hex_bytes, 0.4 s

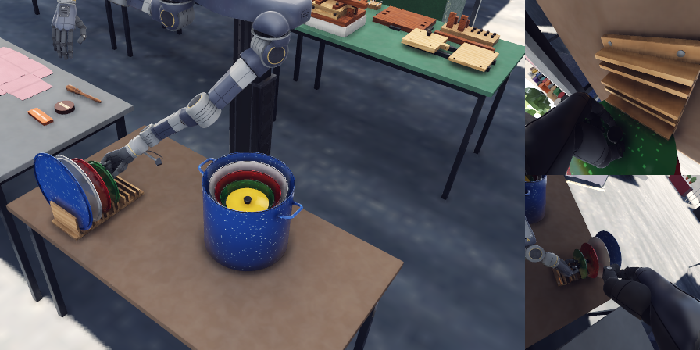R -620 823 1667, 0 99 14, -3 14 -99, 19, tips 51 87 76, 21 120 117, 4 123 122, -13 124 115, -30 109 99. L -519 1241 1423, -42 26 -87, 71 -51 -49, 13, tips 15 -27 124, 15 -66 126, 6 -44 74, -10 -40 66, -21 -39 60. Base. Camera 1345, 3 64 77, 100 -5 0

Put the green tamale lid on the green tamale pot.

800800800800800800CCC8008008008008008008008008008008008008008008007E58157ED800800800FFF80F7477C281B8B87C18018027D78008017E080A8007D4800800800
